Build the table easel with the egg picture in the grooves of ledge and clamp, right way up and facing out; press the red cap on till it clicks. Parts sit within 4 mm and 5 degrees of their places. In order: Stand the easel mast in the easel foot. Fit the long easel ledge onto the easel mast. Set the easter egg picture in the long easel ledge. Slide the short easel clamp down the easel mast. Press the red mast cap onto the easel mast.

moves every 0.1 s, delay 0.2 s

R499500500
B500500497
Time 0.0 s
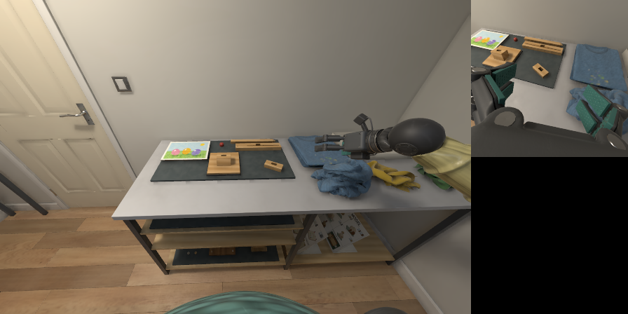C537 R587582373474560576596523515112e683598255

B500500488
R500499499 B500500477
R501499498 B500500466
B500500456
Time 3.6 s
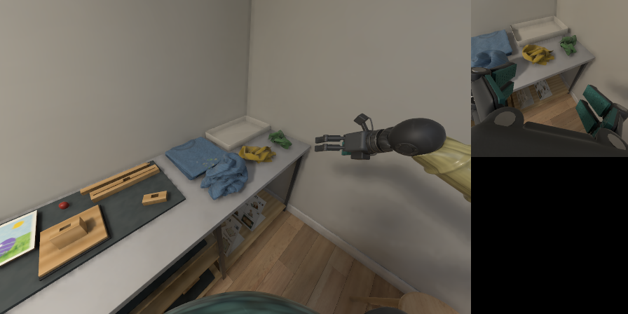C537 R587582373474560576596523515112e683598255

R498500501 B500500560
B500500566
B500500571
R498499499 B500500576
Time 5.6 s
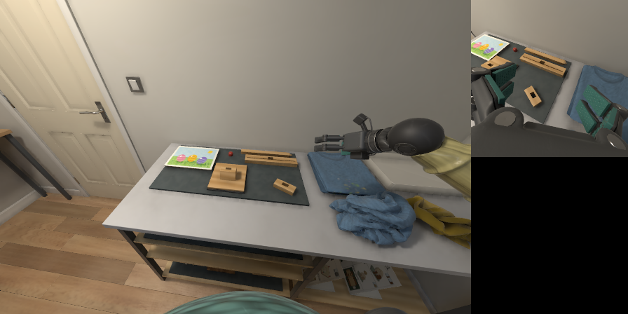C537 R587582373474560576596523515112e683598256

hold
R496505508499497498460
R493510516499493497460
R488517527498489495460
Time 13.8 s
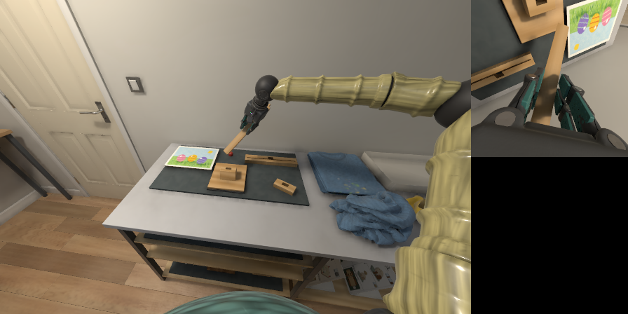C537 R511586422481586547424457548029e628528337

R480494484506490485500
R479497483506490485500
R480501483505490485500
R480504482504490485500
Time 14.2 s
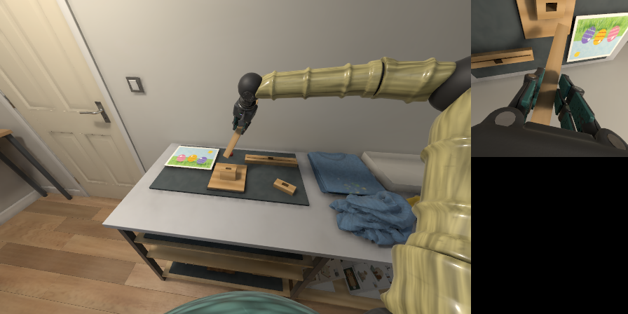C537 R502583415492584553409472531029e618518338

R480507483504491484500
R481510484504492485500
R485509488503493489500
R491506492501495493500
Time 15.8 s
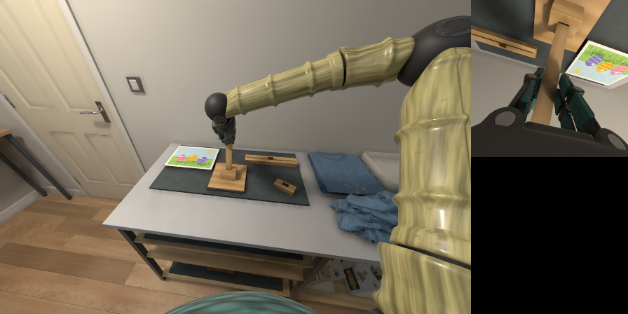C537 R491592406508579560401500513029e598510343

R499516497
R499518496
R500517496e499508506
R500514497
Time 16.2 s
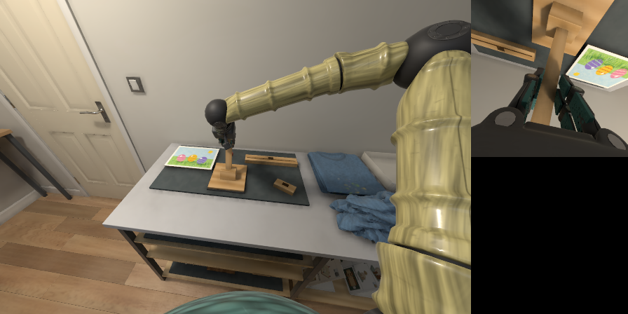C537 R491598405508579560401500513029e597511345

R500508498
hold
hold
hold
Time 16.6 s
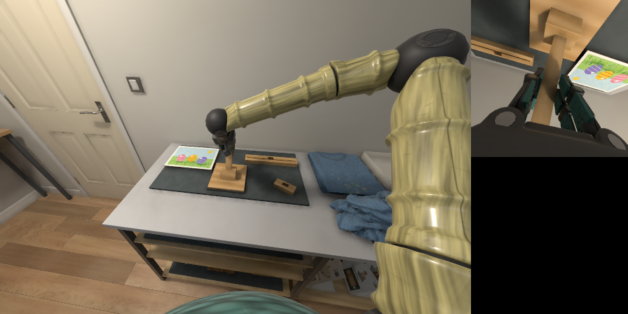C537 R491602404508579561401500513029e597513346

R500502500499500500523
hold
hold
hold
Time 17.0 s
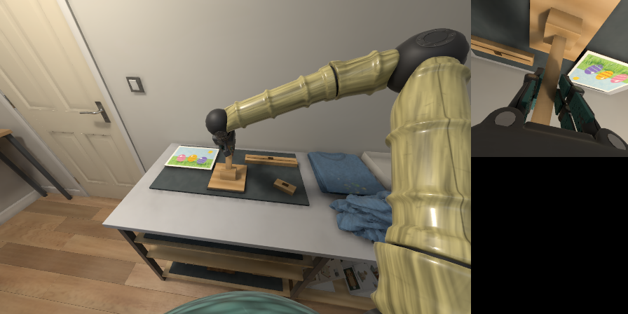C537 R491603404508579560401500513048e597514346

R499497499
R499490493
R498481486
R497471480
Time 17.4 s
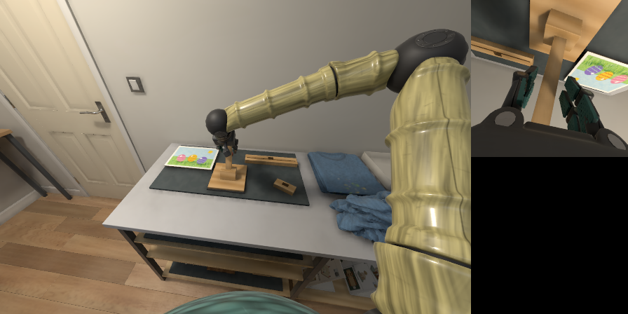C537 R491602403508580560401500513052e597513345

R499465479500501501500
R505458487499503505500e518489483
R512454497497506508500e527495482
R518453506496507511500e531499482
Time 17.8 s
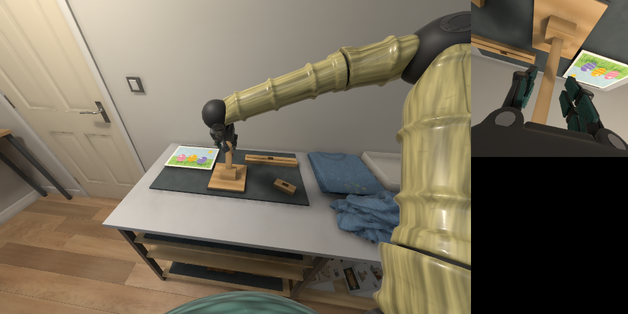C537 R491589395507579560401499514052e602506339

R520452511496508512527e533502482
R523453512496510513500
R524456513496511514500
R525462514495511514500
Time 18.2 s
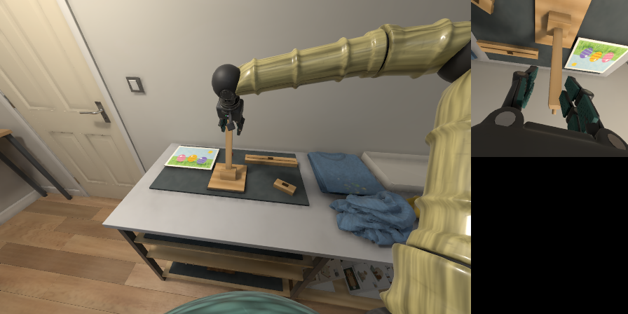C537 R498568398500583555405483525062e615507331

R525467514494511514500
R525473514494511514500
R526479514494511513500
R526486515493511513500
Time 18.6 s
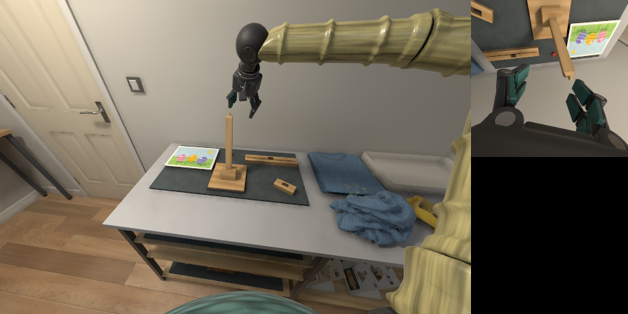C537 R510552404490587549416467543079e626510326

R525491515493511513500
R525498514492512512500
R525503513492512512500
R525509514492511511500
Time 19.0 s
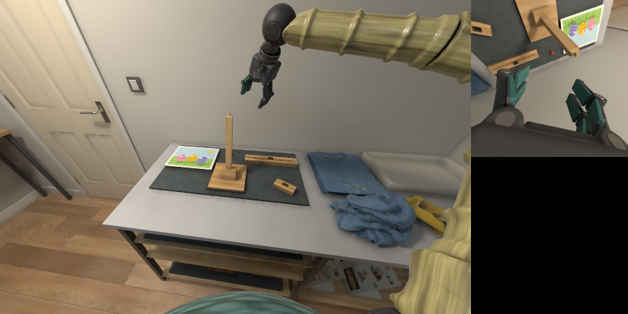C537 R522547411480589541435457562079e634516323

R526516514491511511500
R525523514490512511500
R525528514490512511500
R526534514490512510500
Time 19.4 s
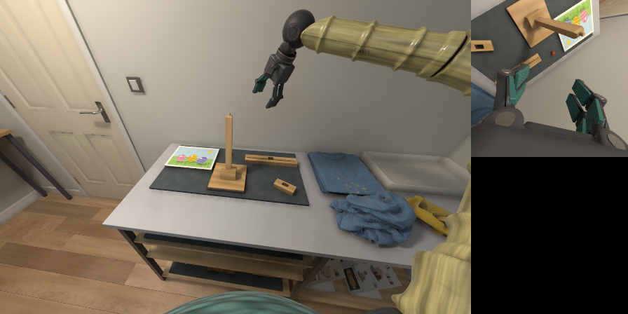C537 R534553417471590533455457578079e641525322

R525540513490511510500
R524544513490511509500
R523546512490511508500
R521547511491509508500
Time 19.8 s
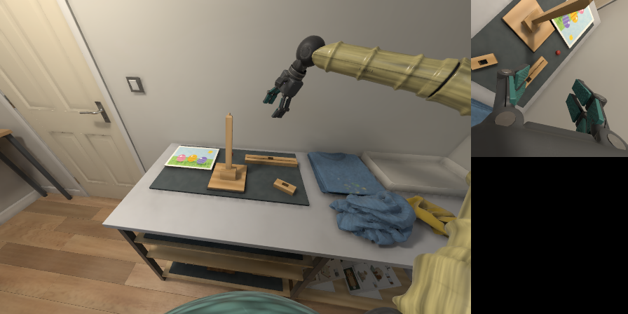C537 R543567423463589525473464589079e648536322

R520548510492508507500
R519549510492508506500
R518549510491508506500
R517550509492508505500
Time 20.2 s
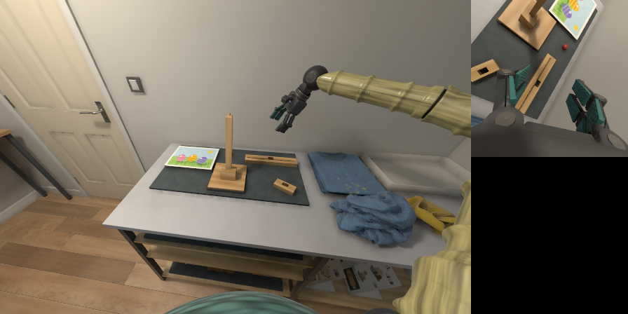C537 R553589428456588518489474596079e652546322

R516550508492508504500
R516550507492507504500
R515549508493506504500
R514548507494506504500
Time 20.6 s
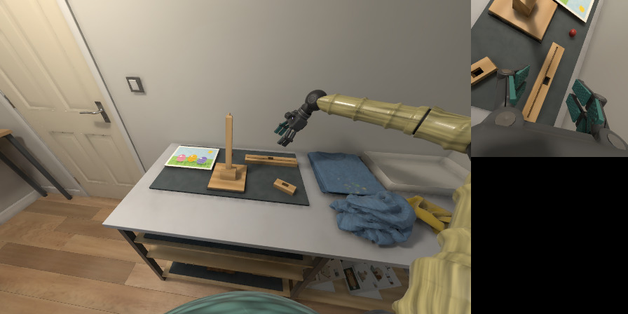C537 R560611432451586512503487599079e653555324

R512543506494505503500
R508531504496504502500
R504518503498503501500
R502508500
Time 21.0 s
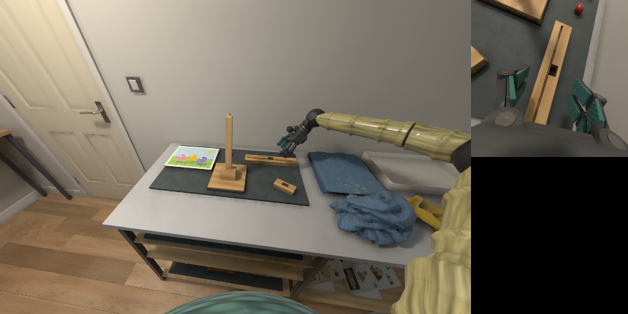C537 R566631435447585508511498599079e653562326

R500502499500500500500
hold
hold
R498507498499500500500
